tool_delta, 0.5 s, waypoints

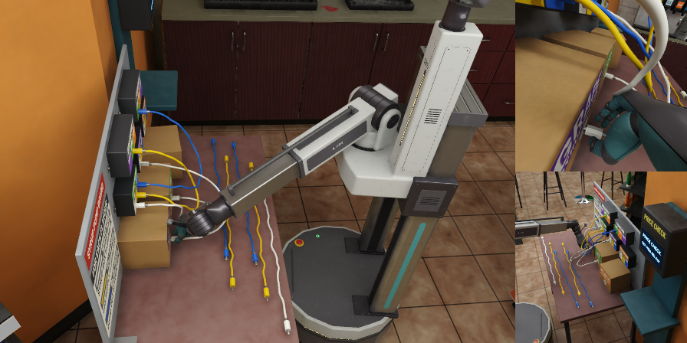R -206 1290 1080, -40 91 -7, -1 8 100, 26, tips 16 27 122, 24 69 123, 7 67 122, -8 30 76, -18 32 69. Base. Camera 2095, 4 66 75, 100 -6 0

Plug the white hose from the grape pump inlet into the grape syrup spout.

R492498501504495489497t499501500i500498500m500499500r499501501l500501502 B499500500
